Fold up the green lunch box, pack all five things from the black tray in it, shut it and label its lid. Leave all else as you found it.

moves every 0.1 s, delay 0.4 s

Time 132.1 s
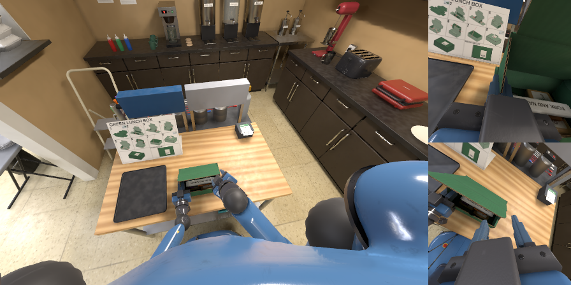C552 R505659322480573565559456568052e572653239 L452702336480515597598500520006e438654215

R481498510499487488500
R477504509499487488500
R473510509499487488500
R472515508499487487500
R471516506499487487500
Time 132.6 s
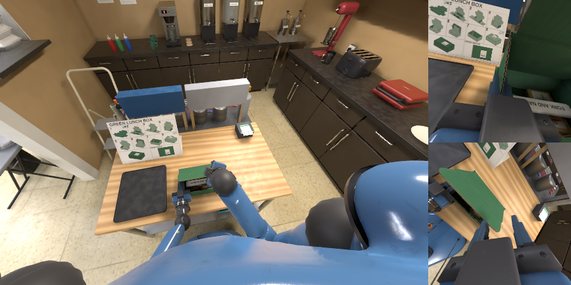C552 R497653329482579558529447580052e554657253 L452702336480515597598500520006e438654214

R472516505499487488500
R481518497498491493500
R492521487498497497500
R497526485497500499500
R495529490496500500500
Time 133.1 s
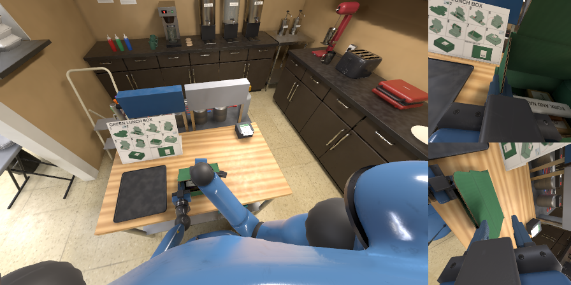C552 R483659333489584553495446584052e542656263 L452702336480515597598500520006e438654214

R493532498496500501500
R492533506496500500500
R492530514497500500500
R493526520
R494523523500501502500
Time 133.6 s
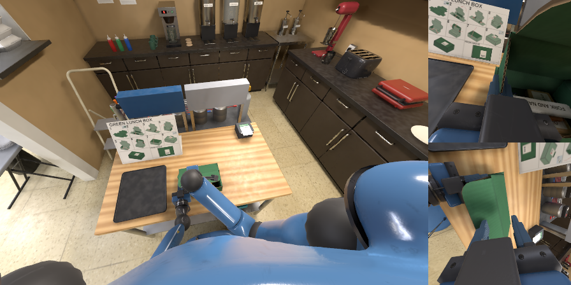C552 R477671329492587549484451585051e541656262 L452702336480514597598500520006e438654215

R494522526
R497510510500501501500 L499500499
R501503493500500500500 L499496499498501499526
R503500489500500500500 L499495499
hold
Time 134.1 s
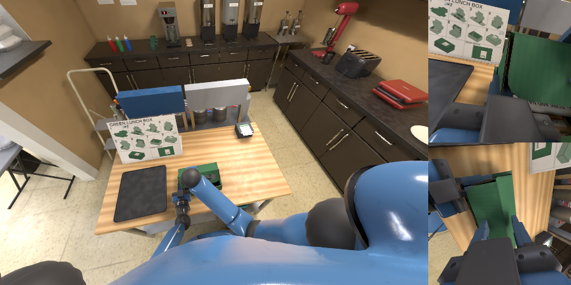C552 R474685335492590544483456588052e540656265 L452703336480514597598500521007e438654216

hold
hold
hold
L500500500
L502499487
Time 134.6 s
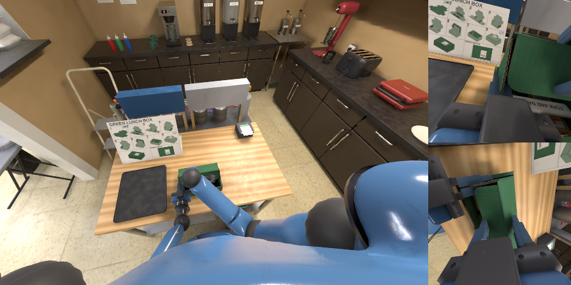C552 R474687334492590543483456588052e541656263 L452701335481516597598499520011e438654213

L505499470499501501500
L505500461
L503500462500501501500
L498500474
L492500488
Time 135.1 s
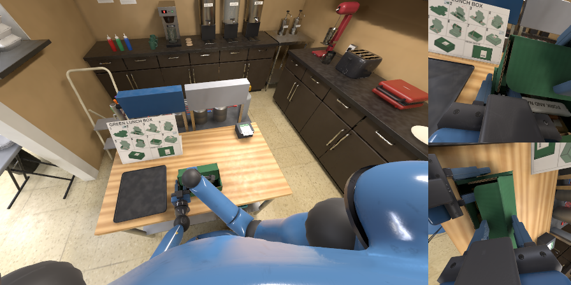C552 R474687334492590543483456588052e541656263 L452701333481516597598499520033e436653211

L486500497
L483501501
L487504502
L495507502
L499507502
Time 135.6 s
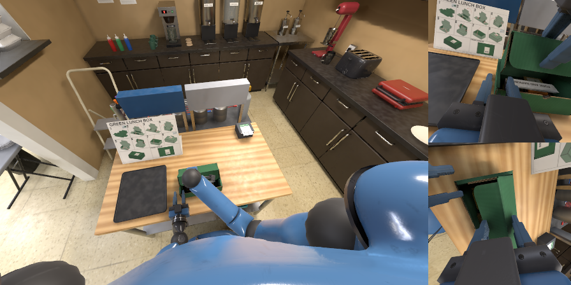C552 R474687334492590543483456588052e541656263 L452701317482516597598501518033e426649203

L500506501
L500506501
L500506501
hold
hold
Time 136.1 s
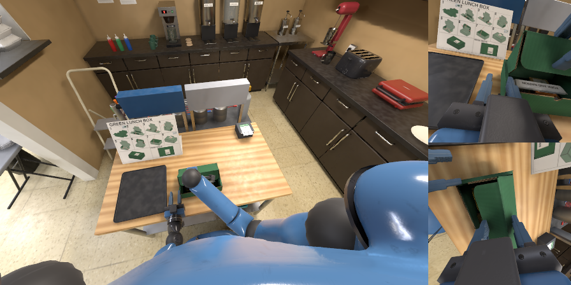C552 R474687334492590543483456588052e541656263 L447702318482515597598500518033e431649200

R500506499501501500500
R501510497
R501514496502500501500
R501516496502500501500
R501516497502501501500
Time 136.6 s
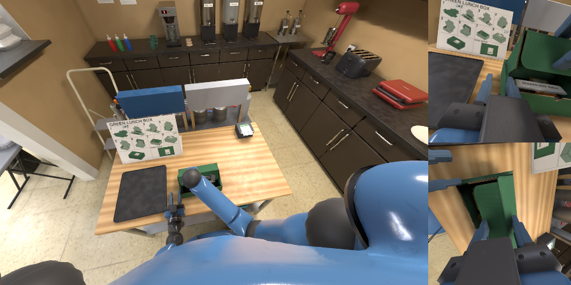C552 R474687334492590543483456588052e541656264 L447703318482515597598500518032e431649201

R500516498503501501500
R500516498503500500500
R500515498502500500500 L499504501
R501511492501500501500 L499501501
R502506486 L498497501
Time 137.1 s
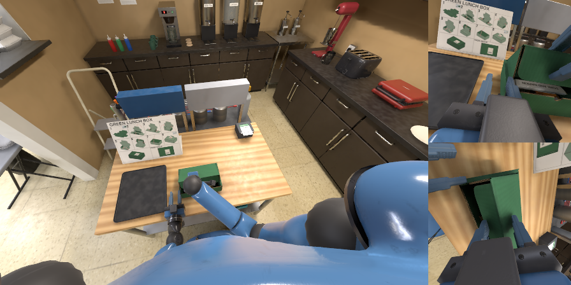C552 R474693332491588547485452586052e545656261 L447703318482514597598500519032e431649201

R503507484 L493494498
R503513485 L486493494
R502517489 L481492490
R501519493 L481493489
R501519497 L488497493
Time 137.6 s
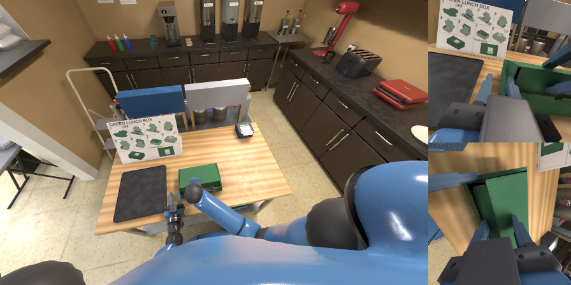C552 R475699327491586551485448584052e549657257 L447702317482516597598500518033e431648199

R500517500
R500510501
hold
hold
hold
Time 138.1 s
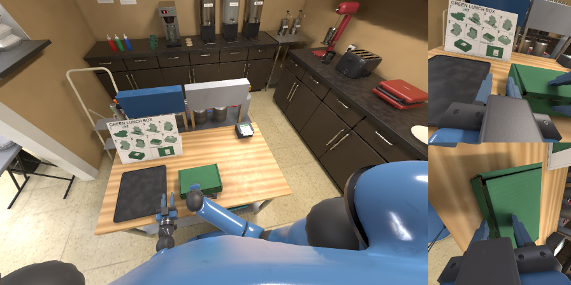C552 R476707322490586551485448584052e552657255 L438699314482516597598501518033e440645191

hold
R500501501 L501499501501500499500
hold
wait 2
R501493500 L495489502
R501485499 L491479504500499501494
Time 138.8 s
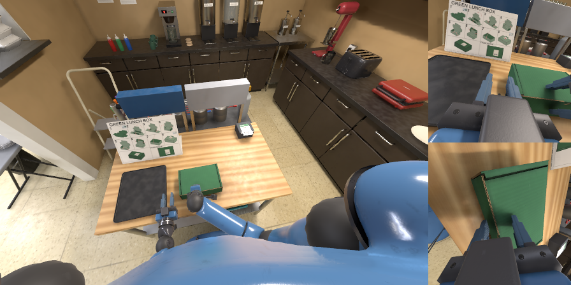C552 R476710322490586551485449584051e552657255 L439699314482516597598500518033e440645191

R500477498 L493482504499499507500
R503474499500500500494 L497491503499499512500
R518477508500500502500 L497495503499498514500
R534484519499500504500 L497496503499498514500
R542487524500501505500 L497496503498498514494
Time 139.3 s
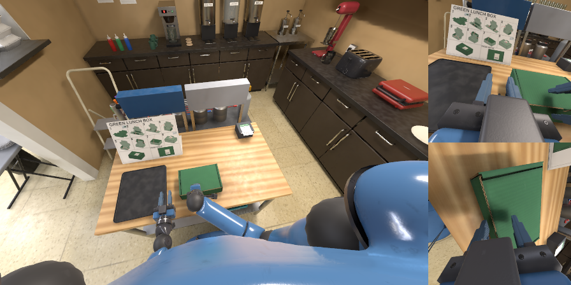C552 R477706322490586550485449585052e553657255 L436693315481515597598502519033e443644189

R544487524501502505494 L498496504497498514500
R543487523502503504500 L498495504497497514494
R543486523503503504494 L497495503496497514500
R543486523504504504500 L496496502495497513495
R543487523505505503496 L496496502495497513500
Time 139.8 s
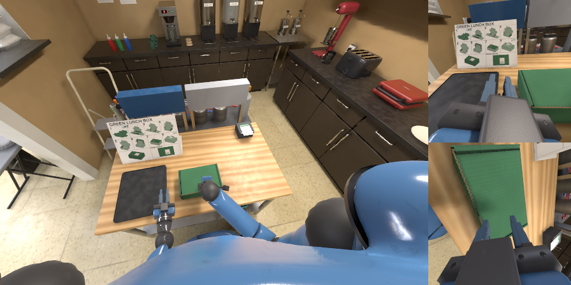C552 R491695330485585550489448585040e559656249 L435691316474513596594528521021e440645190

R543487522506505502500 L497496503494497513497
R544487522506506502500 L498495504493497513500
R545487522507506502500 L498495504492497512497
R545487522507506501500 L497496503492497512500
R544486522507506500500 L497496503491497511500
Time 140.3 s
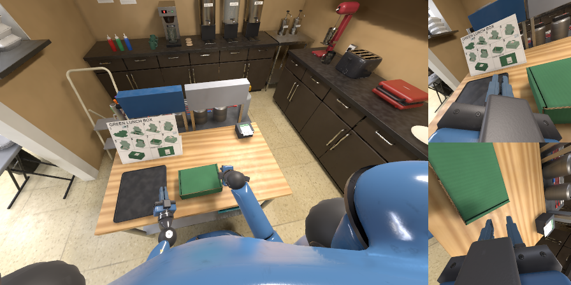C552 R515688343482581556499443582030e560655240 L433688318466513593582553522002e437646193

R543487523508505499500 L497496503490497510500
R543488525509504498500 L498495503490497510500
R542488527509504498500 L498495503490498510500
R539489530509503497500 L497495504489498509500
R536490534509500497500 L497495504488498508500
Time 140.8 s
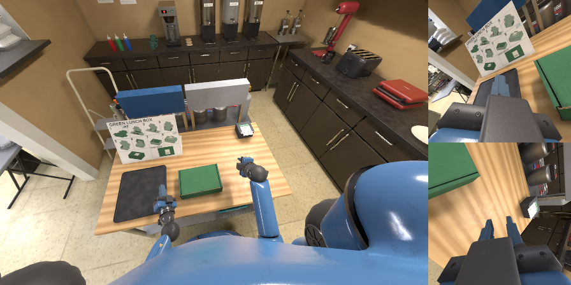C552 R540680355487572568509433574030e554655237 L432686320457519588567573516000e434647196

R531492539508498496500 L498495503487499508500
R525494543508496496500 L497496503487500507500
R516496547507494496500 L497496504487501506500
R508499549506492496500 L497495503487501506500
R500501550505491496500 L497495503487502506500
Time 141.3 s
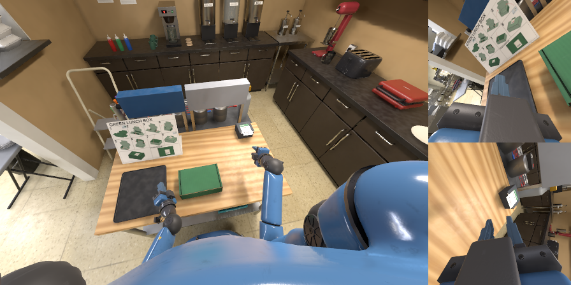C552 R561674371491560579507421561030e550656247 L430683322450530581553585501000e434649200

R496503550504491497500 L497496503487502505500
R493503548503492498500 L497496503486503504500
R492503543502493498500 L497495503486504503500
R492503530501495499500 L497495503487505503500
R494502517500497499500 L498496503488506503500
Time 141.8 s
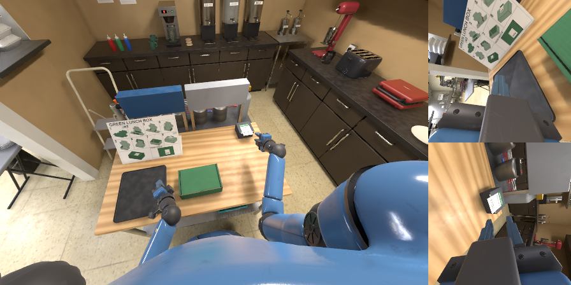C552 R567673398484552584494414551030e556655269 L429681324448543574542588478000e437651203

R496500508500498500500 L499497501493504502500
R498499502500499500500
hold
hold
hold
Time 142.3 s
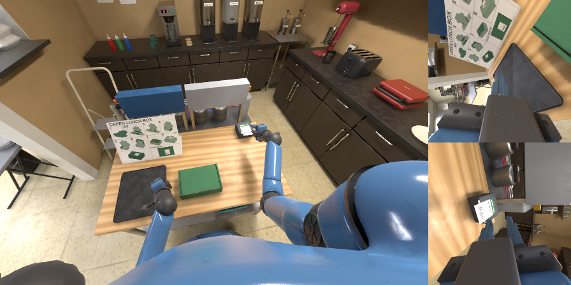C552 R565675415477550584487413548030e560650287 L427679325451557566534582454000e441653208

hold
hold
R499500500
hold
hold
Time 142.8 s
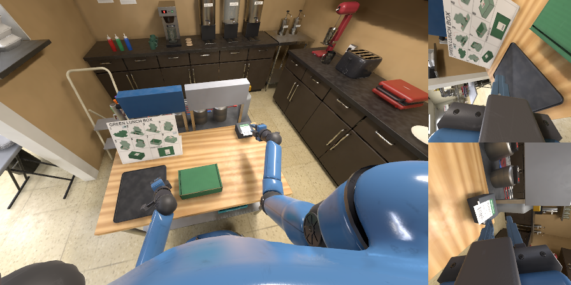C552 R564675415477550583487413548030e560650288 L427679325451557566534582454000e441653208

hold
R500502500 L500502500
R500509500e500509500 L500508500e500509500
R500517500e500518500 L500516500e500518500
R500523500e500522500 L500522500e500522500
R500524500e500521500 L500524501e500521500
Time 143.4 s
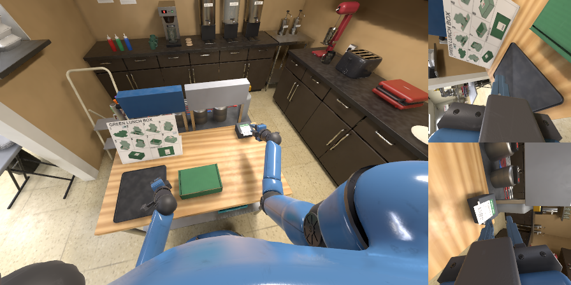C552 R564675415477550583487413548030e560650288 L427679325451557566534582454000e441653208

R500523500e500520500 L500524500e500520500
R500518500e500520500 L499518500e500520500
R500510500e500517500 L500510499e500517500
L500503499
L500500500
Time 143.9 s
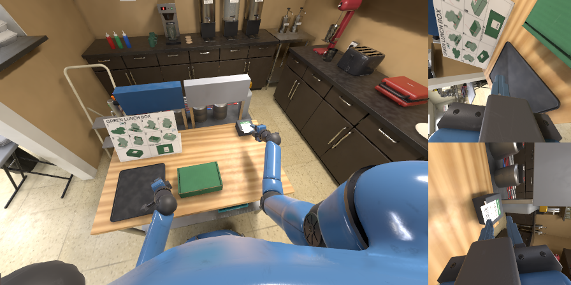C552 R564676415477550583486413548030e560650288 L428680325451557566534582454000e441653208

hold
hold
hold
R503511506
R506522513
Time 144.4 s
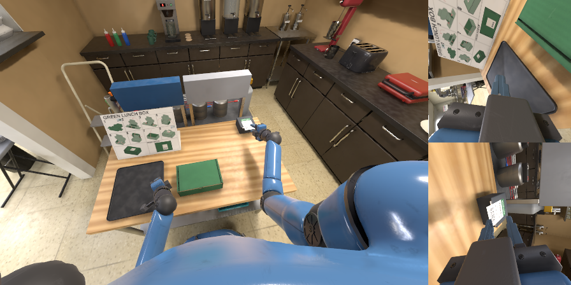C552 R564675415477550583487413548030e560650288 L427678325451557566534582454000e441653208

R507527518
R507528520
R504523519500500500500
R499515516
R496510515
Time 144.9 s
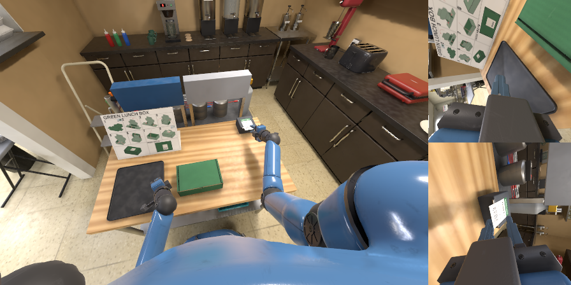C552 R566681419477550583487413548030e561649292 L427679325451557566534582454000e441653208

R496508514
R497505508
hold
hold
R500499500500500500494
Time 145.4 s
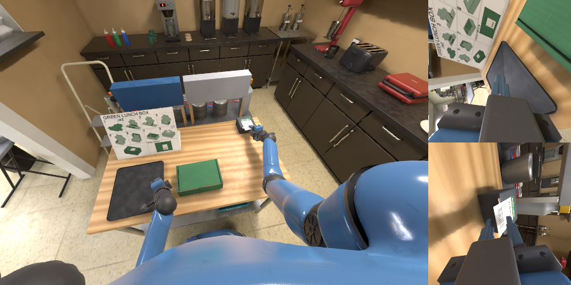C552 R566691429476550583487413548030e563642303 L427679325451557566534582454000e441653208

R500499500
hold
R500500500500500500494
hold
R500499500500500500494
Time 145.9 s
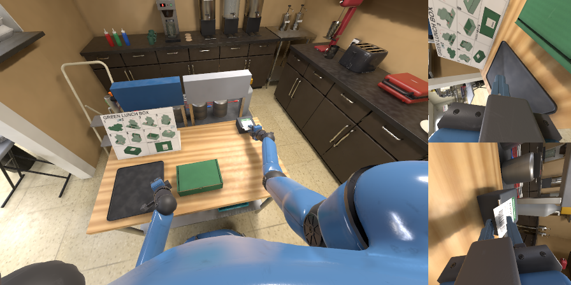C552 R565692430476550583486413548029e563640306 L427679325451557566534582454000e441653208

hold
R500500500500500500496
hold
R500500500500500500497
hold
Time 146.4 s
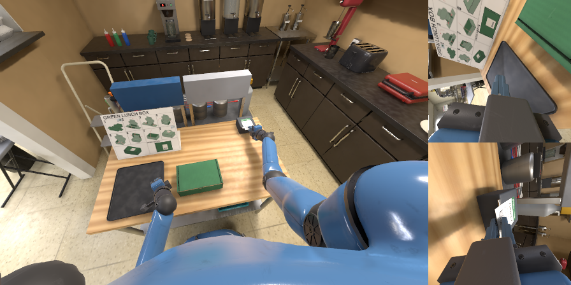C552 R565692430476550583486413548012e563640306 L427679325451557566534582454000e441653208

hold
R500506498
R500501495
R501496492
R501491488499499499500
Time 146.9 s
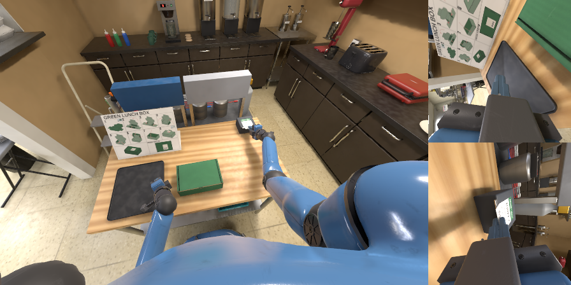C552 R566690431476548584488413547003e563640307 L427679325451557566534582454000e441653209

R501486487502499500500
R502480490508499502500
R504477492513500503500
R505478493514500503500
R504481494512500503500
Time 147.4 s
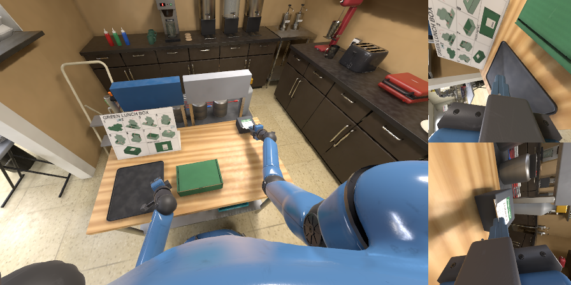C552 R566687427476549584487413547000e562643302 L427679325451557566534582454000e441653208

R502488496508500502500
R500495498503500501500
R500499500
hold
R500500497 L501500501
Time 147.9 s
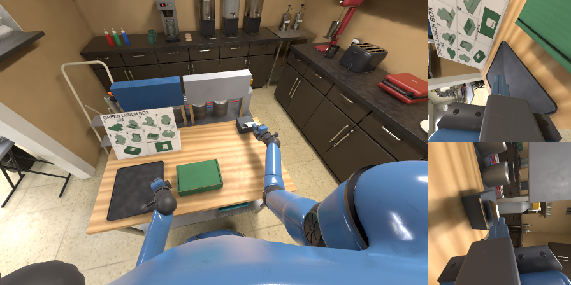C552 R568676423474529592492404528000e562648293 L427679325451557566534582454000e441653208

R501500482498502500500 L506500503498500496500
R503500466497504499500 L511500506497501493500
R503499455496507499500 L513499507496501491500
R501497450495508499500 L515500507495500490500
R497497449494509499500 L515500509495500490500
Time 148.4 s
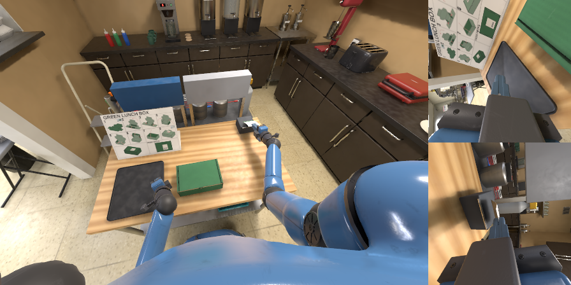C552 R568676422474528593493404527000e562648292 L428679325451558565535581454000e441653208

R494497450494509500500 L515500510495501490500
R489496452495509500500 L515500509496501490500
R483495454495508500500 L516500509496501490500
R478494455495507500500 L516500509495501490500
R473494457496505500500 L515500509495501490500
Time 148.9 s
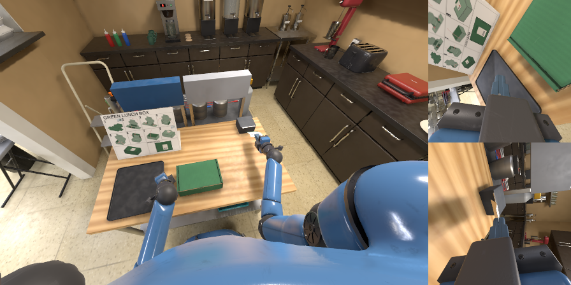C552 R568675396488537592495407537000e555656268 L436679330463571561548570447000e443655217

R469495460497503500500 L515501509495500490500
R466495462497502500500 L515501509495500490500
R463495465 L516500509495501490500
R461496467500498499500 L516500509496501490500
R459498469501496499500 L515500509496501490500
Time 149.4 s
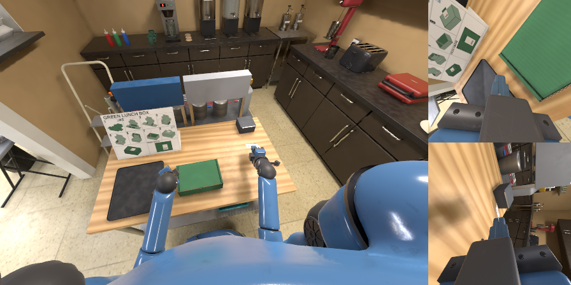C552 R557672371500545589501411545000e551656242 L444679335479581555559555441000e445656227

R457499470501495500500 L515500509495501490500
R455501472502494500500 L515500509495500490500
R453503475504493499500 L515500509495500490500
R452504477506492500500 L515500509495501490500
R452506478507491501500 L515500509496501490500
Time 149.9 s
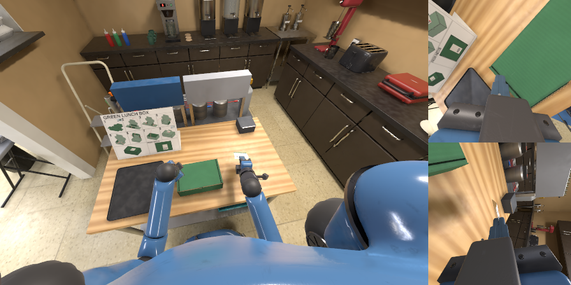C552 R537670352500546589499411546000e560651226 L453679340496588547567538436000e447657237

R451508480509491501500 L516500509496500490500
R451508481510491502500 L516500509495500490500
R453508482511491504500 L515500509496501490500
R456508484511492505500 L514500508496501490500
R466506488508494504500 L511500506497500492500
